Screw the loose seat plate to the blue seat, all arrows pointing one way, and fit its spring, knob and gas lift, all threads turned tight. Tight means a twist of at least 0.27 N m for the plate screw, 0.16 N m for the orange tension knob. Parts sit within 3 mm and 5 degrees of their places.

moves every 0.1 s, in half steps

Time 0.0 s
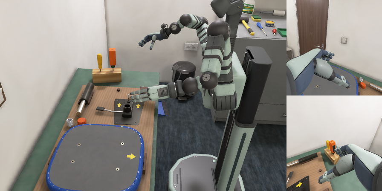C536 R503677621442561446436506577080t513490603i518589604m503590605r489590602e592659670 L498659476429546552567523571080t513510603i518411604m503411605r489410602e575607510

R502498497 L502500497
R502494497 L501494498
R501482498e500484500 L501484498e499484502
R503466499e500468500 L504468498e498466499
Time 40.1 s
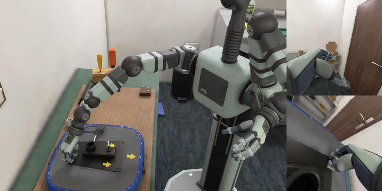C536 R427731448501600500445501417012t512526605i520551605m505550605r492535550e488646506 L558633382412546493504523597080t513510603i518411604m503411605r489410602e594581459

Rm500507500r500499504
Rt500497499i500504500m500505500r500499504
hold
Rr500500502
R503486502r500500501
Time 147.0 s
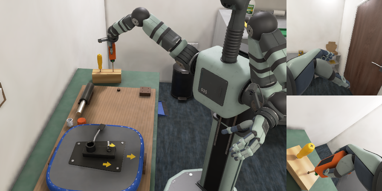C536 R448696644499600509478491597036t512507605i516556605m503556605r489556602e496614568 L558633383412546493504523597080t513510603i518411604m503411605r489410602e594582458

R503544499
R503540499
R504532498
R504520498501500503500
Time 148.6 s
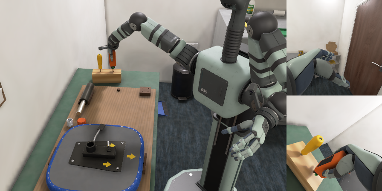C536 R448707644498600509478491597041t511504605i517558606m503558606r489558602e494620571 L558633382412546493504523597080t513510603i518411604m503411605r489410602e594582458

Rt500495499i500512499m500512499r500512500
Rt501494500i501514500m500514500r500515500
Rt501494500i501514500m500514500r500514500
Rt501497500m500509500r500509499
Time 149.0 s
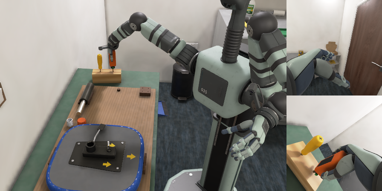C536 R448707644498600509478491597062t512498604i517573606m503573605r489573603e494620571 L558633383412546493504523597080t513510603i518411604m503411605r489410602e594582458

Rt501500500
R503488499t500502500
R504466501t500503500r500501500
R504440498t500503500
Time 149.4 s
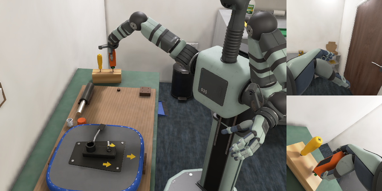C536 R448706644498600509478491597066t513498604i517577605m503577605r489577602e494619570 L558633383412547493504523597080t513510603i518411604m503411605r489410602e594582458

R504418498
R500412488499500502500
R495424468497502505500
R485456442497502508500
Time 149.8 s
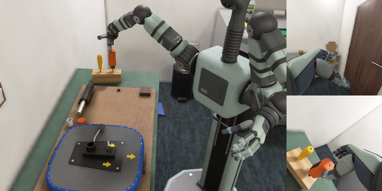C536 R447688641496600508479491597064t513501604i517577605m503577605r489578602e498609566 L558633383412546493504523597080t513510603i518411604m503411605r489410602e594582458

R476496420497502512500
R472524408496502514500
R472532405495502516500
R472530405495502516500t500505500i500496500m500496500r500496500
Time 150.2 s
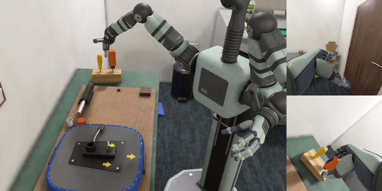C536 R441691622487599505481492598064t513501604i517577605m503577605r489578602e498605557 L558633382412547493504523597080t513510603i518411604m503411605r489410602e594582459

R472530405495502516500t500506500i500497500m500499500r500495500
R473530403495502516500t500516500i500492500m500496500e486506455
R473532403495502516500t500502500i500498500
R472532405495502516500
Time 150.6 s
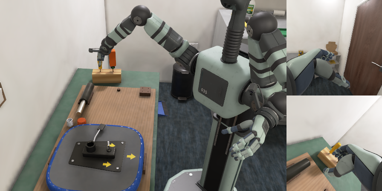C536 R435698602476597502483494598048t513511604i517571605m503573605r489573602e496606549 L558633383412546493504523597080t513510603i518411604m503411605r489410602e594582459

R472530405495502516500
R472530405495502516500
R472530405496502517500
R474530404496502517500
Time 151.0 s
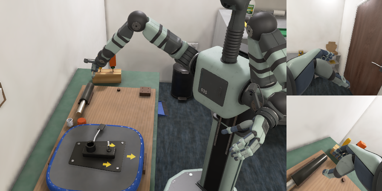C536 R428705582465594499485495599053t513506604i517572605m503573605r489573602e493609540 L558633383412547493504523597080t513510603i518411604m503411605r489410602e594582459

R473530403495502516500
R472530405495502516500
R472530405496502517500
R472532405496500517500
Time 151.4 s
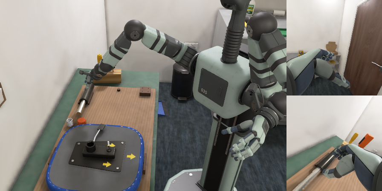C536 R423711564456590497487497599053t513506604i517572605m503573605r489573602e490616529 L558633382412547493504523597080t513510603i518411604m503411605r489410602e594582459

R472530405496500517500
R472530405495502516500
R473530403496502514500
R473530403497502515500
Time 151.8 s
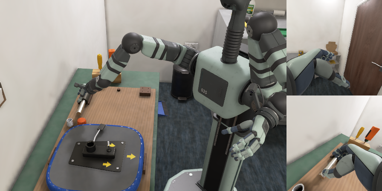C536 R415719541445584495488499599053t513506604i517572605m503573605r489573602e488626517 L558633382412547493504523597080t513510603i518411604m503411605r489410602e594582459

R472530405496502517500
R476534417496502514500
R482538436497500512500
R489538459
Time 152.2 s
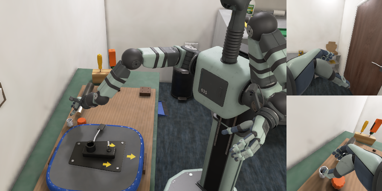C536 R410725525438578494490500599053t513506604i517572605m503573605r489573602e488640507 L558633382412547493504523597080t513510603i518411604m503411605r489410602e594582459

R495534482
R501522498
R503510502
hold
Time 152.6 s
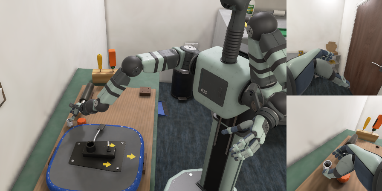C536 R409732522437577493489500599053t513506604i517572605m503573605r489573602e488646506 L558633382412546493504523597080t513510603i518411604m503411605r489410602e594582459

hold
hold
R496512509
R492526516501500503500
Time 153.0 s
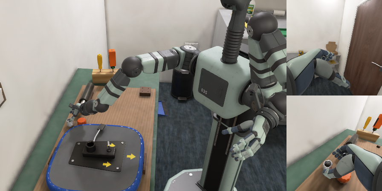C536 R409734523436577493489500599053t513506604i517572605m503573605r489573602e488647506 L558633382412546493504523597080t513510603i518411604m503411605r489410602e594582459

R487536516
R486536507
R489532502
R494522498
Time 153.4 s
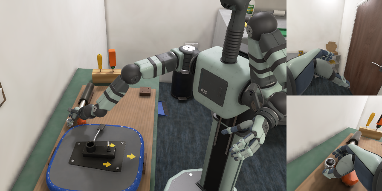C536 R406741524436576493489500599053t513506604i517572605m503573605r489573602e487657507 L558633382412547493504523597080t513510603i518411604m503411605r489410602e594582459

R498510499
hold
hold
Rt500503500i500498500m500498500r500498500
Rt500506500i500495500m500495500r500495500
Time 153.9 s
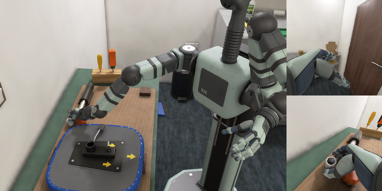C536 R405742524436576493489500599051t513508604i517571605m503572605r489572602e487659508 L558633382412546493504523597080t513510603i518411604m503411605r489410602e594582459

Ri500495500r500495500
Rt500505500i500495500m500495500r500495500
Rt500504500i500495500m500495500r500495500
Rt500504500i500495500m500495500r500495500
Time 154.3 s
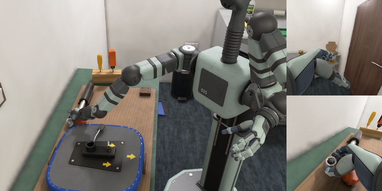C536 R405742524436576493489500599038t513514604i517565605m503565605r489566602e487659508 L558633382412546493504523597080t513510603i518411604m503411605r489410602e594582459

Rt500504500i500495500m500495500r500495500
Rt500504500i500495500m500495500r500495500
Rt500498500i500495500m500495500r500495500
Ri500495500m500495500r500495500
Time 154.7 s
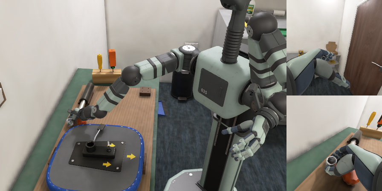C536 R405742524436576493489500599031t513515604i517558605m503559605r489559602e487659507 L558633382412546493504523597080t513510603i518411604m503411605r489410602e594582459

Ri500495500m500495500r500495500
Ri500495500m500495500r500495500
Ri500495500m500495500r500495500
Ri500495500m500499500r500495500
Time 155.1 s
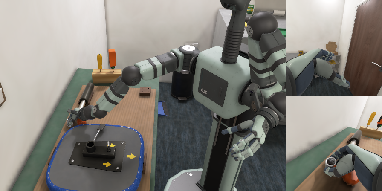C536 R405742524436576493489500599029t513512604i517553606m503554606r489553602e487659508 L558633382412546493504523597080t513510603i518411604m503411605r489410602e594582459

Rt500506500i500499500r500495500
Rt500512499i500497499m500499499
Rt501518497i500494497m500496498
Rt501515497i500493497
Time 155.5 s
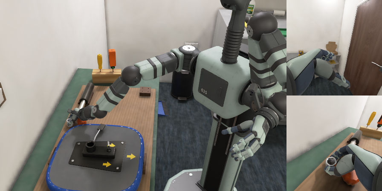C536 R405742524436576493489500599026t513515604i517554606m503555605r489549602e487659507 L558633382412546493504523597080t513510603i518411604m503411605r489410602e594582459

Rt501516497i500490497m500493498r500498500
hold
Rt500515497m501493498
hold
hold
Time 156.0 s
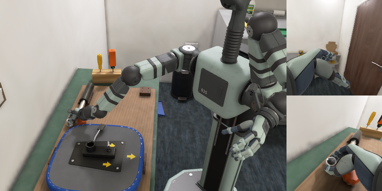C536 R405742524436576493489500599026t513515604i518553605m503554605r489548602e487659507 L558633382412546493504523597080t513510603i518411604m503411605r489410602e594582459

hold
R502498501
hold
R501498503
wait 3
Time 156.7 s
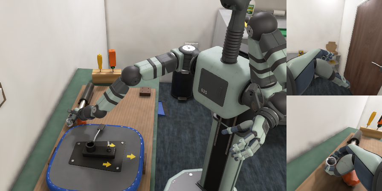C536 R405742524436576493489500599026t513515604i518553605m504554605r489548602e487659508 L558633382412546493504523597080t513510603i518411604m503411605r489410602e594582459

R504478501
R507454497
R519436482500492500500e508426484
R539436463500482500500
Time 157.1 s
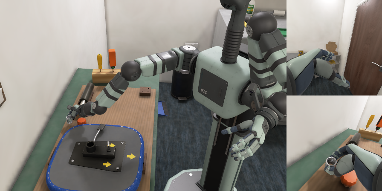C536 R406735522436576492487500599026t513515604i518553605m504554605r489548602e487650506 L558633382412547493504523597080t513510603i518411604m503411605r489410602e594582459

R556444444500474500500
R565456430500470500500
R568462425500466500500
R567462427500466500500
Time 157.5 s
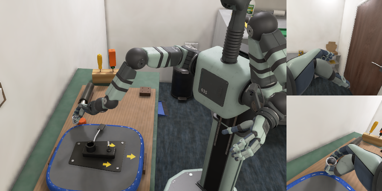C536 R419725509439576478466500594026t513515604i518553605m504554605r489548602e494633501 L558633382412546493504523597080t513510603i518411604m503411605r489410602e594582459

R567462427500466500500
R567462427500466500500
R567464427500466500500
R568462425500466500500
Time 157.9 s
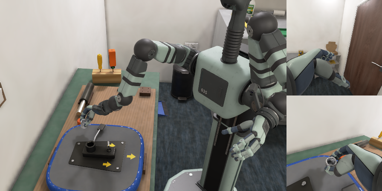C536 R431718495445576465447500585026t513515604i518553605m504554605r489548602e503621496 L558633382412546493504523597080t513510603i518411604m503411605r489410602e594582459

R567462427500466500500e551460476
R566462426500466500500e551460481
R567464427500466500500e533462500
R567462427499466502500e528462509
